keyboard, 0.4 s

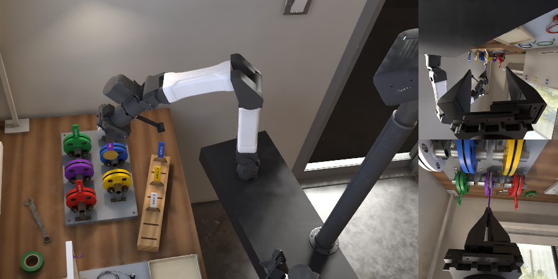R -145 1164 913, -63 77 -8, 14 1 -99, 2. L 280 1233 543, -68 43 59, -58 18 -79, 75. Camera 1384, 10 77 63, 99 -13 0

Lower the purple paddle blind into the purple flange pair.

R> a79 r27 s11 q4 j1 x2
